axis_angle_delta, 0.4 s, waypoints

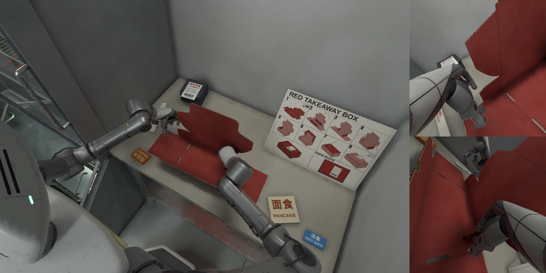R 637 -73 833, 29 1 -96, 53 83 17, 0, tips 17 32 121, 21 47 119, 7 49 67, -11 47 60. L 644 218 870, -2 -27 -96, -99 11 -1, 28, tips 15 -20 123, 17 -81 123, 7 -47 80, -11 -44 71. Base. Camera 119 -300 1827, 48 32 -82, 53 -85 -2

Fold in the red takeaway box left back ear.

right position: -0.1 0.0 -1.1; rotation: 0.67 0.29 -0.68 0.6; thumb: 0.2 2.4 -0.9; index: 0.4 -1.8 -1.4; middle: 0.0 -0.1 0.1; ring: 0.0 -0.1 0.0
left position: -1.4 -1.7 -2.9; rotation: 0.99 -0.01 -0.13 1.5; gripper: 2.8; thumb: 0.0 -0.1 0.0; index: -0.1 0.0 0.1; middle: 0.0 0.0 0.0; ring: 0.0 0.0 0.0
base: 0.0 0.0 0.0
